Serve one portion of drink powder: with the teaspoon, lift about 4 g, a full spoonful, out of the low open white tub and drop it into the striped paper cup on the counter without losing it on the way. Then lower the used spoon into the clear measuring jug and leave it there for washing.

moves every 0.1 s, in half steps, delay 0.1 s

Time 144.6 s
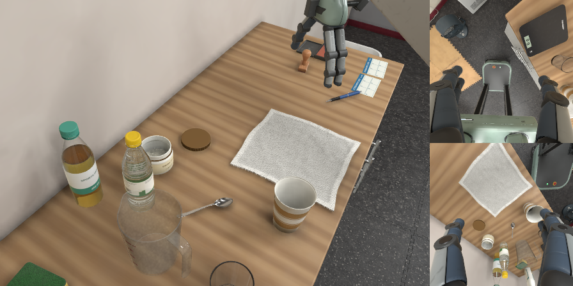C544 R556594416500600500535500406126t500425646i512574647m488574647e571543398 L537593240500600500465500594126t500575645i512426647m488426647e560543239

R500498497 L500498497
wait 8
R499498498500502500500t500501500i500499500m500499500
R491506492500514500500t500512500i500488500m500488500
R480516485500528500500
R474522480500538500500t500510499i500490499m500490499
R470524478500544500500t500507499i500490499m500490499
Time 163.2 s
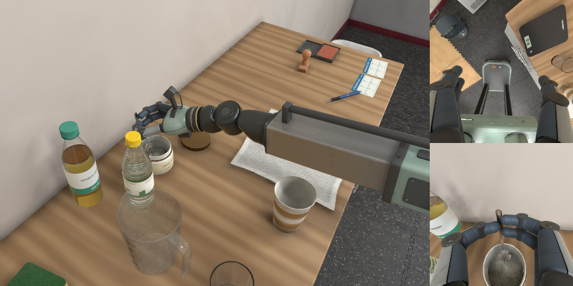C544 R461643418411534530534505594002t500489630i512508630m488508630e535618385 L537593240500600500465500594126t500575645i512426647m488426647e560543239

R490514500493500478500
R493510501492500473500
R494506502490502472500
R497508502490502472500
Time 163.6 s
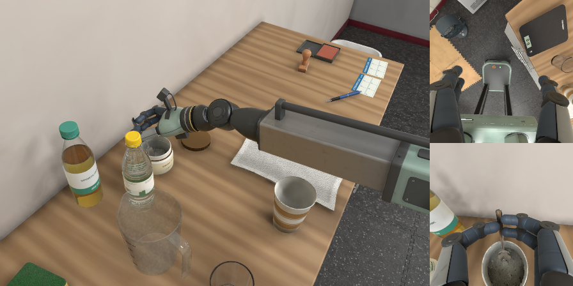C544 R459647418415545528534504594002t500489630i512508631m488508631e531615387 L537593240500600500465500594126t500575645i512426647m488426647e560543239

R496508501492504473500
R496508501493504475500
R497510500494504474500
R499510498494504474500
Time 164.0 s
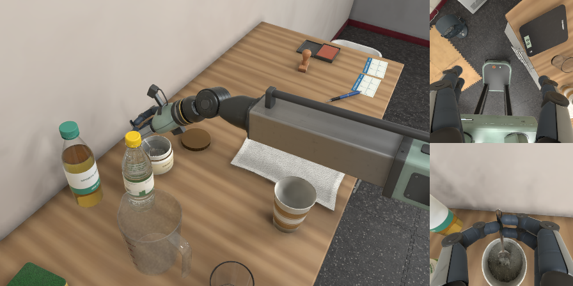C544 R458649419425560527536504593002t500489630i512508631m488508631e525610388 L537593240500600500465500594126t500575645i512426647m488426647e560543239

R499508498494504477500
R502508499497506480500
R504508499496506483500
R506506498499504486500
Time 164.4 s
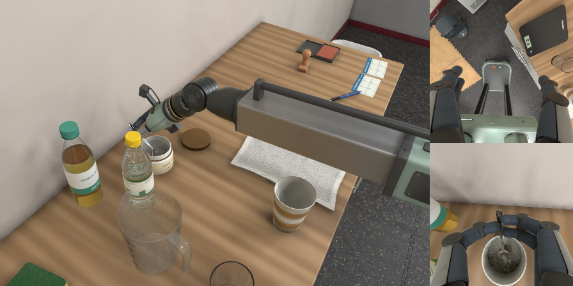C544 R458652419435571527539501592002t500489630i512508631m488508631e519606389 L537593240500600500465500594126t500575645i512426647m488426647e560543239

R508504497500504487500
R508502494500504490500
R508502494501504492500
R509502495499502493500
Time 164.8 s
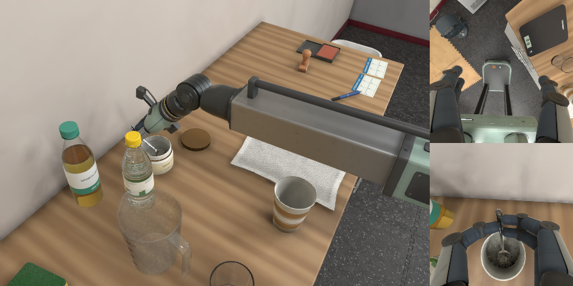C544 R460654419442576528542498591002t500489630i512508631m488508631e517605388 L537593240500600500465500594126t500575645i512426647m488426647e560543239

R511500494498500494500
R512498493498498497500
R513496494497496500500
R513496494496494501500
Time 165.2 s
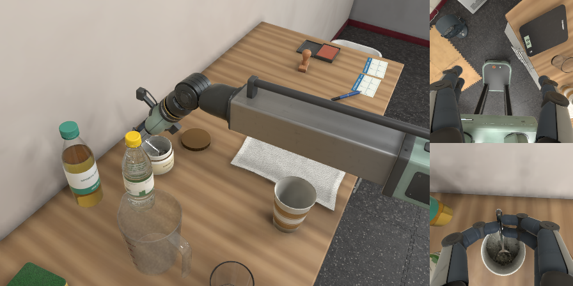C544 R461654418445579528542498591002t500489630i512508631m488508631e516604388 L537594240500600500465500594126t500575645i512426647m488426647e560543239

R510496497
hold
hold
hold
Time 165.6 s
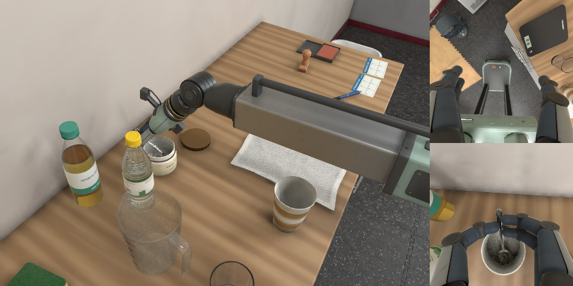C544 R463654417444579525540500592002t500489630i512508631m488508631e519604389 L537593240500600500465500594126t500575645i512426647m488426647e560543239

hold
hold
R505498496499498498500
R511500494498498497500
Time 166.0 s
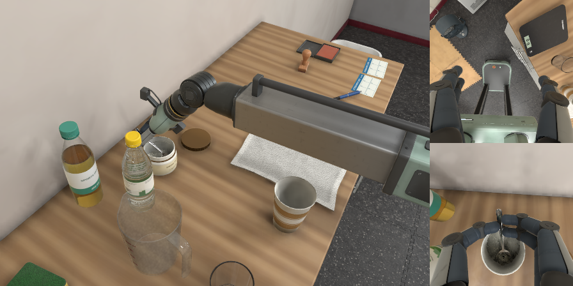C544 R463654418444579525540500592002t500489630i512508631m488508631e519604389 L537593240500600500465500594126t500575645i512426647m488426647e560543239

R515500493498498497500
R518500493496498495500
R518500493496498495500
R518500493496498495500
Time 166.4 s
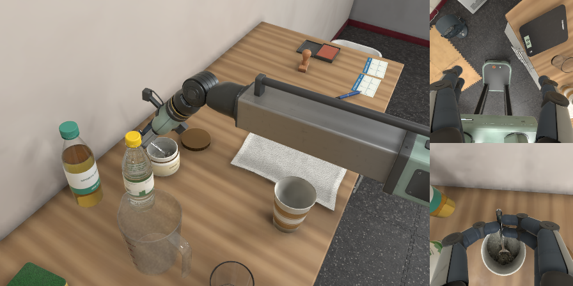C544 R465655417445580523539500592002t500489630i512508631m488508631e520604389 L537594240500600500465500594126t500575645i512426647m488426647e560543239

R517500492498498494500
R515500493498498494500
R509496495497498492500
R504494499497498492500
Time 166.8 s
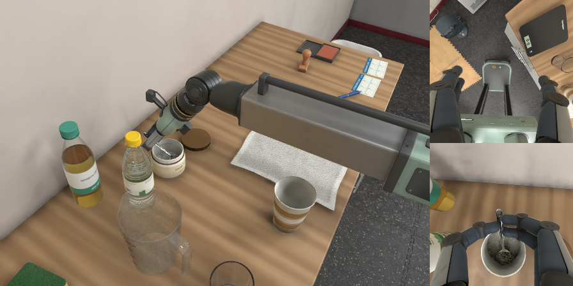C544 R468655416447583521538501593002t500489630i512508631m488508631e521603389 L537593240500600500465500594126t500575645i512426647m488426647e560543239

R500490500495498491500
R497488500498500491500
R496486498498500491500
R496484498
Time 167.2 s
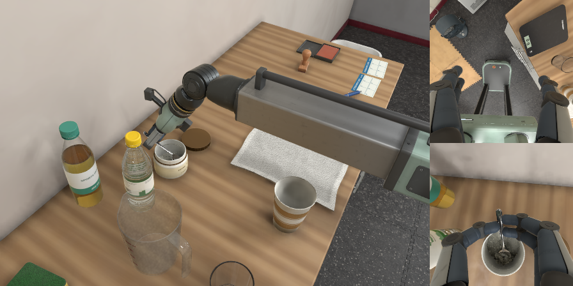C544 R469654416451585518537501593002t500489630i512508631m488508631e519601391 L537593240500600500465500594126t500575645i512426647m488426647e560543239

R497482500
R497480500
R497476500500500503500
R497474500501500504500
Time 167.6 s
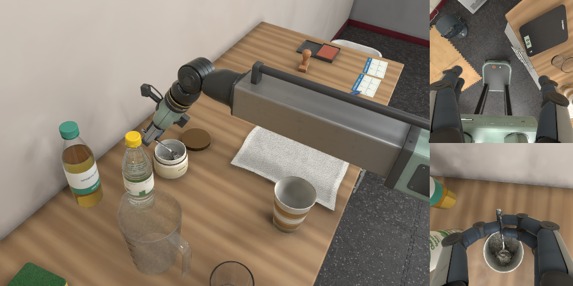C544 R468652416453587518537501593002t500489630i512508631m488508631e517598391 L537593240500600500465500594126t500575645i512426647m488426647e560543239

R496472501501500504500
R494470499501500504500
R494468499
R494464499
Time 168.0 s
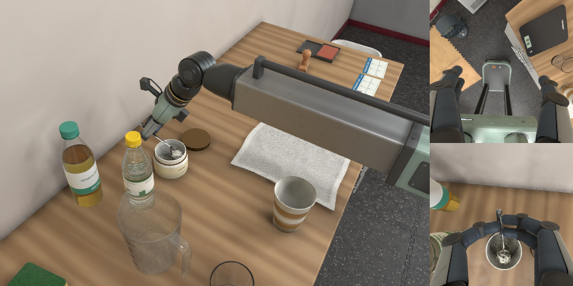C544 R467647416451585518537501593002t500489630i512508631m488508631e518595391 L537593240500600500465500594126t500575645i512426647m488426647e560543239

R497460500
R497454500501500502500
R499448498504502502500
R499444498
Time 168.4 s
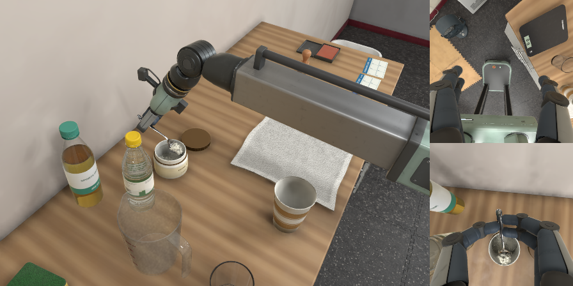C544 R466641416451585518537502593002t500489630i512508631m488508631e517589391 L537594240500600500465500594126t500575645i512426647m488426647e560543239

R500440497504504499500
R500440500504504499500
R499448498504504499500
R499458498504504499500
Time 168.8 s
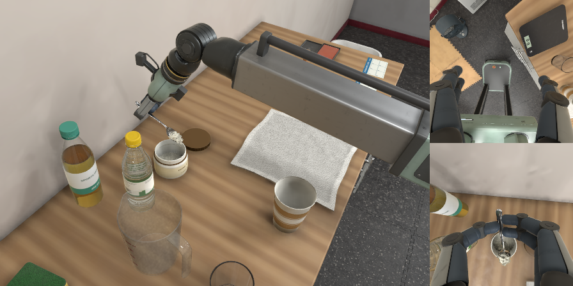C544 R466631416451584521539499592002t500489630i512508631m488508631e517581390 L537593240500600500465500594126t500575645i512426647m488426647e560543239

R499474498
hold
hold
hold
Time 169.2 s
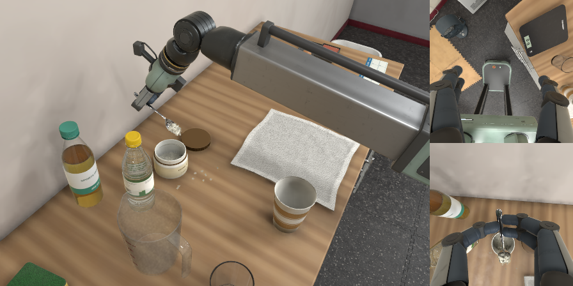C544 R466626417452584524540497591002t500489630i512508631m488508631e516577389 L537594240500600500465500594126t500575645i512426647m488426647e560543239

hold
hold
R508500491499496496500
R515502483497492490500
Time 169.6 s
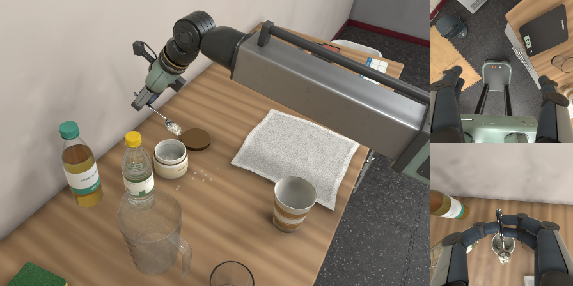C544 R465626417452584524540497591002t500489630i512508631m488508631e516577389 L537593240500600500465500594126t500575645i512426647m488426647e560543239

R528506470493488482500
R537510460493482475500
R547514453492478471500
R550516447494476469500
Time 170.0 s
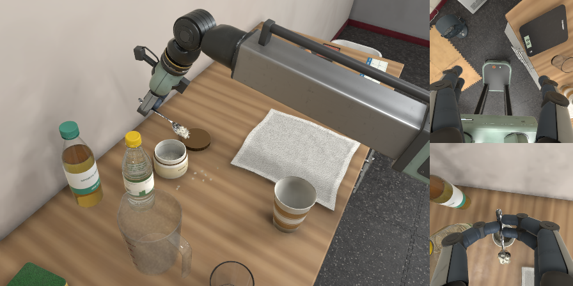C544 R470627412458589518534497594002t500489630i512508631m488508631e516576388 L537593240500600500465500594126t500575645i512426647m488426647e560543239

R552518443494476469500
R557518440495474471500
R560518437496470473500
R562518433497468474500
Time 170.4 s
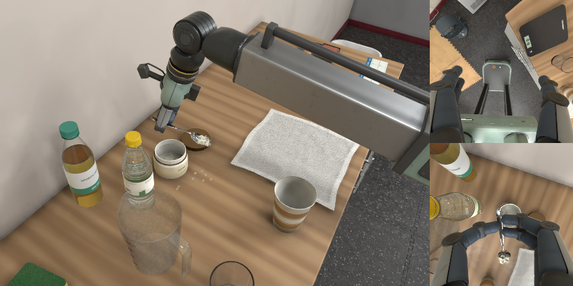C544 R479631402474596509518495598002t500489630i512508631m488508631e517575384 L537594240500600500465500594126t500575645i512426647m488426647e560543239

R563518432497468474500
R566518429498466476500
R571518428500466477500
R572518427501464479500
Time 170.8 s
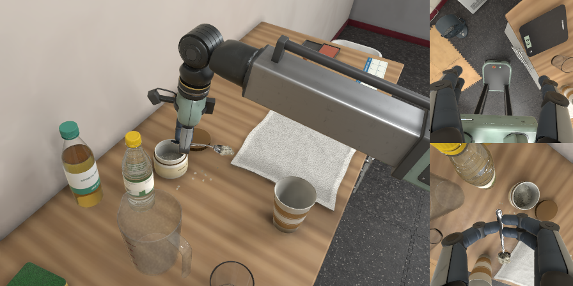C544 R491635390488599504497495600002t500489630i512508631m488508631e521577376 L537594240500600500465500594126t500575645i512426647m488426647e560543239

R575518427503464478500
R577518426503464478500
R581518425504464479500
R584518426505462481500
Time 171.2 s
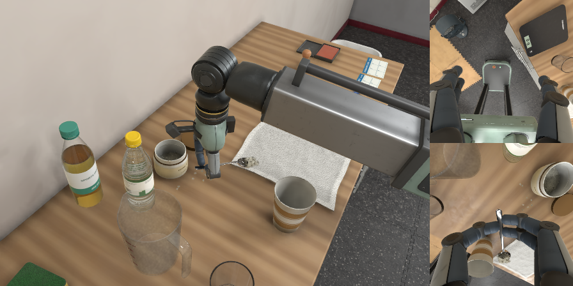C544 R505639377500600504474496596002t500489630i512508631m488508631e528580364 L537593240500600500465500594126t500575645i512426647m488426647e560543239

R587518426505462481500
R586518429505464481500
R583518437506468482500
R573514444506472485500
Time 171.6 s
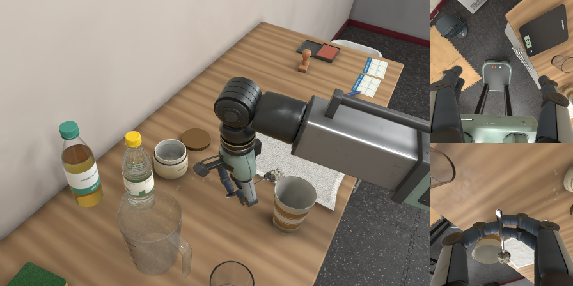C544 R521642364510599509452497588002t500489630i512508631m488508631e538584350 L537593240500600500465500594126t500575645i512426647m488426647e560543239

R556510461507478489500
R537506473505486493500
R520502487502492496500
hold
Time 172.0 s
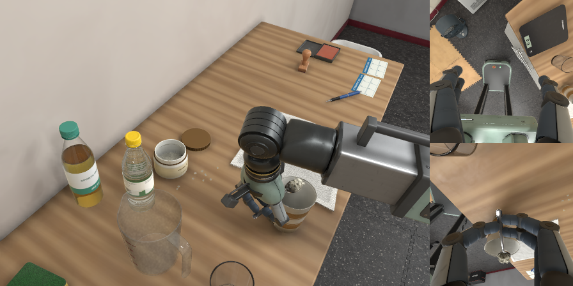C544 R532645356515598515439497579002t500489630i512508631m488508631e546587340 L537593240500600500465500594126t500575645i512426647m488426647e560543239

hold
hold
hold
hold
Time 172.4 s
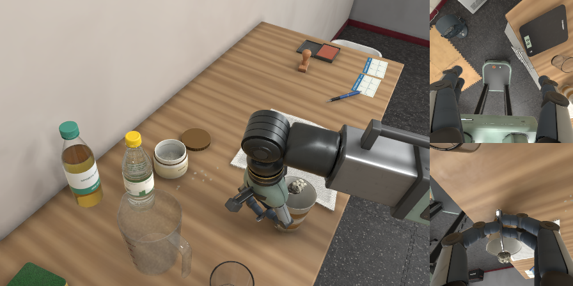C544 R533645356516598515438498578002t500489630i512508631m488508631e547587339 L537593240500600500465500594126t500575645i512426647m488426647e560543239

R499490498492500509500
R498480497483500521500
R500474497475500530500
R502470499472500532500
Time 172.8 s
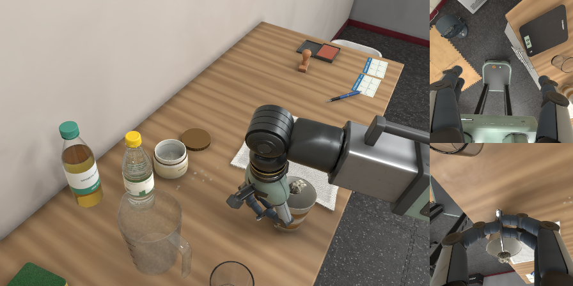C544 R532644355511599511438499578002t500489630i512508631m488508631e549585341 L537594240500600500465500594126t500575645i512426647m488426647e560543239

R504470502471500534500
R505470503471500534500
R509472505471500534500
R511472507471500534500
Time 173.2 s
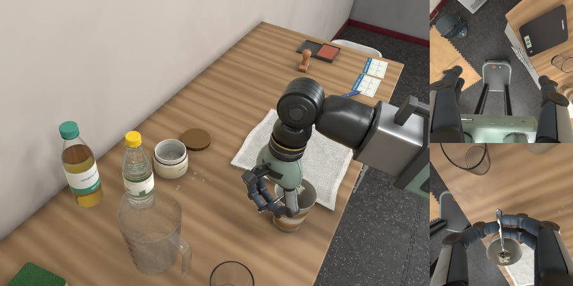C544 R532639355490599493438500579002t500489630i512508631m488508631e561581349 L537593240500600500465500594126t500575645i512426647m488426647e560543239

R512472508471498534500
R514474512469498532500
R516476513469498532500
R518478513469498532500
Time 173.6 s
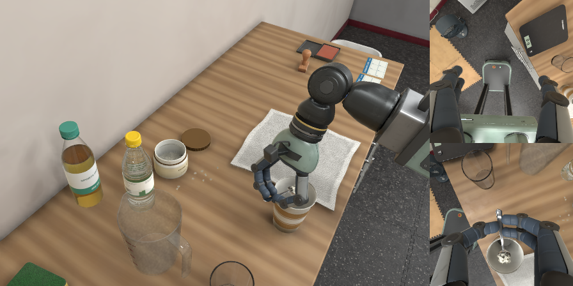C544 R534634356471592474437502578002t500489630i512508631m488508631e572581358 L537593240500600500465500594126t500575645i512426647m488426647e560543239

R520478515469498532500
R521480517469498532500
R522482518469498532500
R523484520469498532500
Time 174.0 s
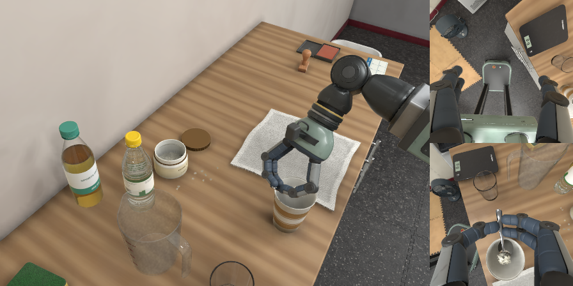C544 R537630359454578457436504577002t500489630i512508631m488508631e583585368 L537593240500600500465500594126t500575645i512426647m488426647e560543239

R525486518471498531500
R526488520472498532500
R526490520471498534500
R527492522471500534500
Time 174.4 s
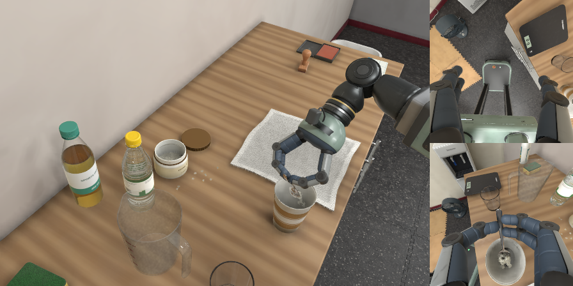C544 R541627362441558444434505575002t500489630i512508631m488508631e592592376 L537593240500600500465500594126t500575645i512426647m488426647e560543239

R527494522471500534500
R527494522472500532500
R523498520475500530500
R521500517480500523500
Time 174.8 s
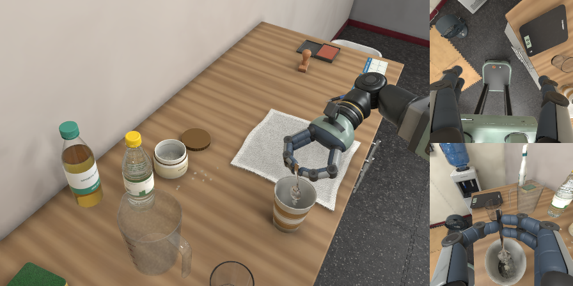C544 R546626366431533436433504574002t500489630i512508631m488508631e600603384 L537593240500600500465500594126t500575645i512426647m488426647e560543239

R513500510488500514500
hold
hold
hold
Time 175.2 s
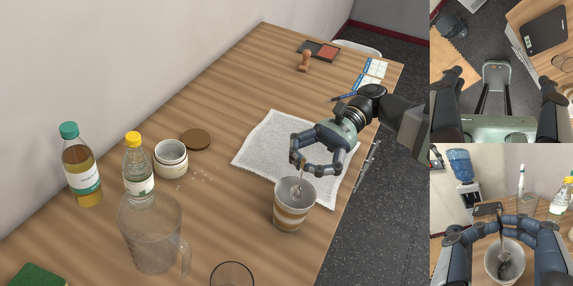C544 R548625369428519433433504574002t500489630i512508631m488508631e603609387 L537593240500600500465500594126t500575645i512426647m488426647e560543239

hold
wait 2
R499498496
hold
hold
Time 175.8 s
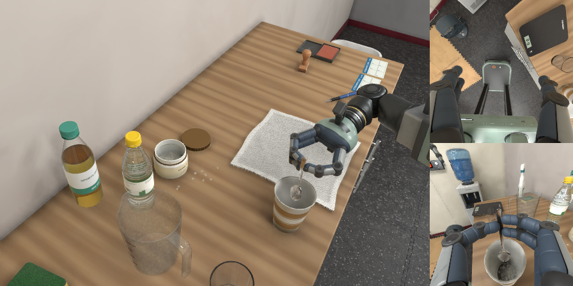C544 R548625369428519433433504574002t500489630i512508631m488508631e603609387 L537593240500600500465500594126t500575645i512426647m488426647e560543239

hold
R496480495503500498500
R492460493506500495500
R482442494510502490500
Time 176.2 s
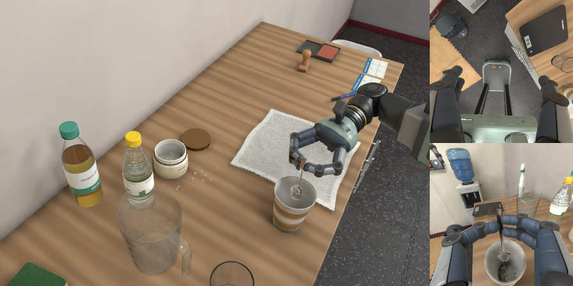C544 R548624368428520433433504574002t500489630i512508631m488508631e603608387 L537593240500600500465500594126t500575645i512426647m488426647e560543239

R469442499511508488500
R444458514510520490500
R422480531508530491500
R405500545507538492500
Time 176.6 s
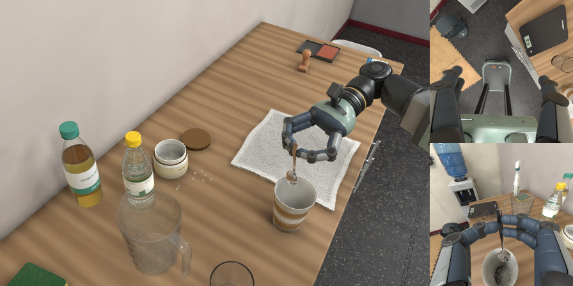C544 R541615370425529440438503579002t500489630i512508631m488508631e600597385 L537593240500600500465500594126t500575645i512426647m488426647e560543239

R399512553505542493500
R397518557503544495500
R395520558502544493500
R395520558502544493500
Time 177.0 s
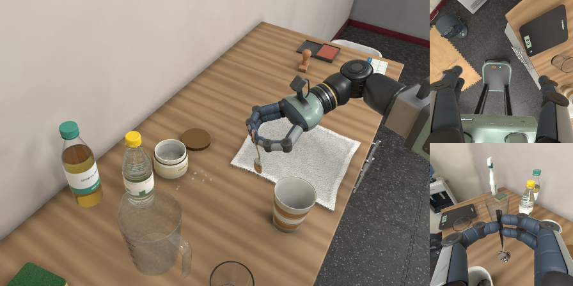C544 R522618380415534461460503591002t500489630i512508631m488508631e591596383 L537593240500600500465500594126t500575645i512426647m488426647e560543239

R395522561502544493500
R395522561502546493500
R396522562502546493500
R397522564502546493500
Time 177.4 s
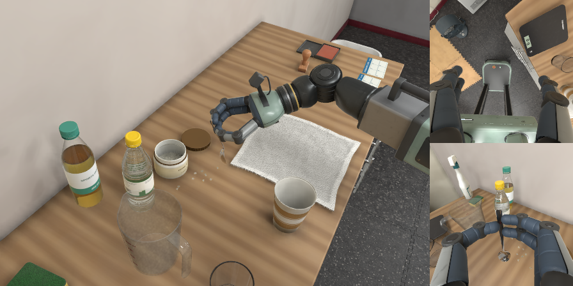C544 R503622392409539485486504599002t500489630i512508631m488508631e578597382 L537593240500600500465500594126t500575645i512426647m488426647e560543239

R397522564502546493500
R399522565502546493500
R399522565499544493500
R408520561499540493500
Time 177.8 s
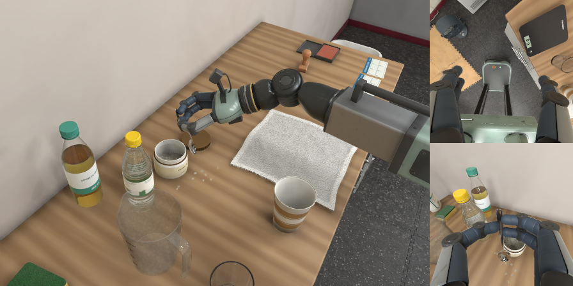C544 R485626404410543511513503599002t500489630i512508631m488508631e561598381 L537593240500600500465500594126t500575645i512426647m488426647e560543239

R420518554501536494500
R442512539500528497500
R460508527500518497500
R480502513499510498500
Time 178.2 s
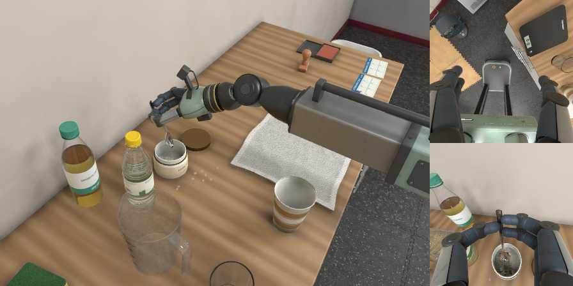C544 R471629414416546528533503594002t500489630i512508631m488508631e544600382 L537594240500600500465500594126t500575645i512426647m488426647e560543239

hold
hold
R502498499
hold
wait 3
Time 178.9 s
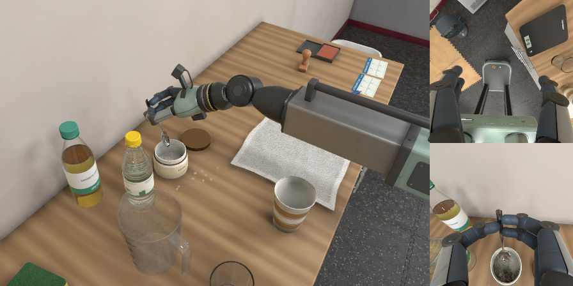C544 R469630415417546530536503593002t500489630i512508631m488508631e541600382 L537593240500600500465500594126t500575645i512426647m488426647e560543239

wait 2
R505514503502500503500
R511530507502500506500
R513544510502500509500
R513546510502498509500
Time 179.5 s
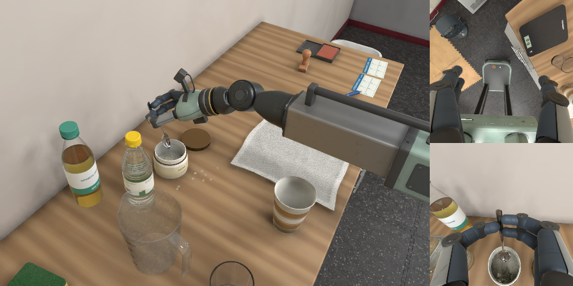C544 R470633416416544530536503593002t500489630i512508631m488508631e542603382 L537593240500600500465500594126t500575645i512426647m488426647e560543239

R512544511503498508500
R507540509502500506500
R503534508
R501530504
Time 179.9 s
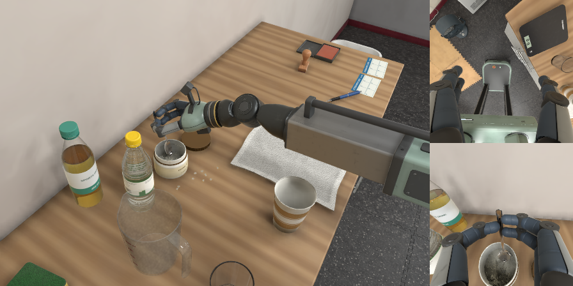C544 R472641418414540531535504594002t500489630i512508631m488508631e545612384 L537593240500600500465500594126t500575645i512426647m488426647e560543239

R498524504498500494500
R495520504496498488500
R492516503494498479500
R492512503492500473500
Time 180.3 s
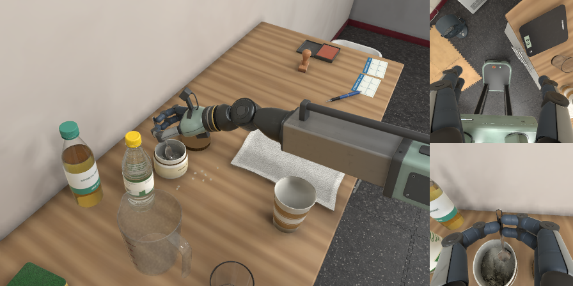C544 R471646419415544529535504594002t500489630i512508631m488508631e543615386 L537593240500600500465500594126t500575645i512426647m488426647e560543239

R493510501490502472500
R494510499490502472500
R494510499492500473500
R496510498490500475500
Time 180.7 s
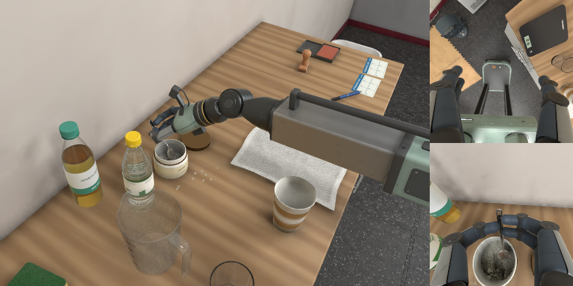C544 R470649419424559527536504593002t500489630i512508631m488508631e538610388 L537593240500600500465500594126t500575645i512426647m488426647e560543239

R498510497491500476500
R496508495493500478500
R497508492494500479500
R498508491493500482500
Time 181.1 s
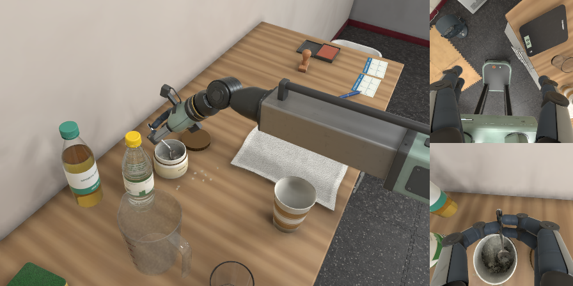C544 R470652419434571523536503593002t500489630i512508631m488508631e531606390 L537593240500600500465500594126t500575645i512426647m488426647e560543239

R498508491495500484500
R499506493495500484500
R501506492495500484500
R501506492494500487500
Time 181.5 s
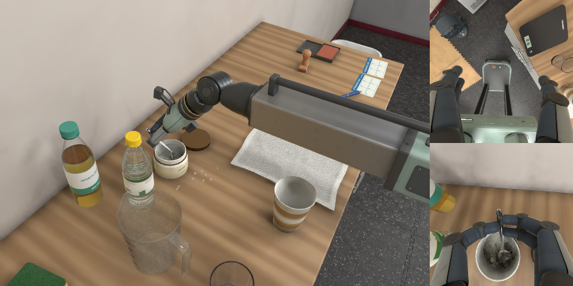C544 R470654418442579521536503593002t500489630i512508631m488508631e526604391 L537593240500600500465500594126t500575645i512426647m488426647e560543239

R499504493494500487500
R498498497496500488500
R496494498496500488500
R494490499497500490500
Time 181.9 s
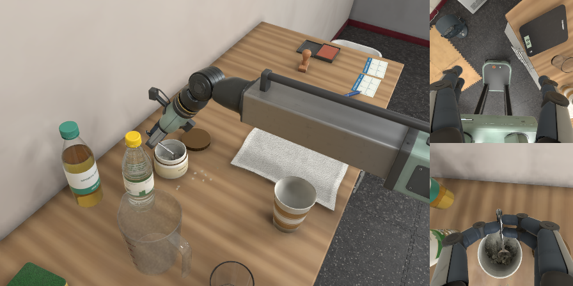C544 R469655417448584518537503593002t500489630i512508631m488508631e522602392 L537593240500600500465500594126t500575645i512426647m488426647e560543239

R494488499498500491500
R496486498498500494500
R498482497
R498478497500500500500
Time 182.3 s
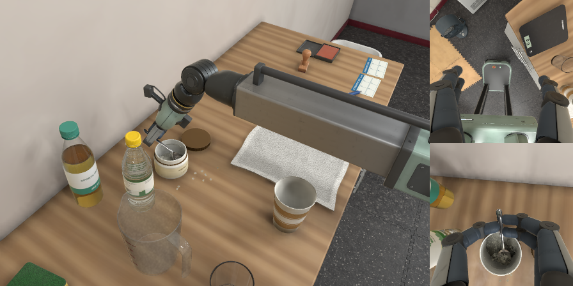C544 R469653417452586517537503593002t500489630i512508631m488508631e519600393 L537593240500600500465500594126t500575645i512426647m488426647e560543239

R498476497501500502500
R498474497502500503500
R496472498501500504500
R495470497501500504500
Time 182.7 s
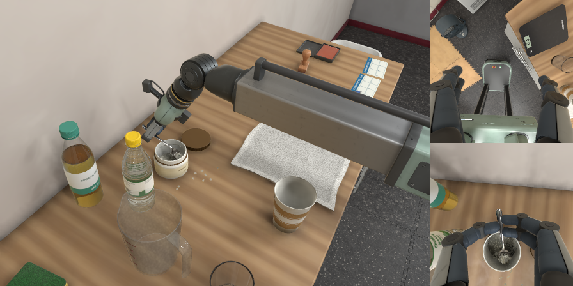C544 R468650417451586517537502593002t500489630i512508631m488508631e519597392 L537593240500600500465500594126t500575645i512426647m488426647e560543239

R493468498
R493466495
R495460497501500502500
R498454497
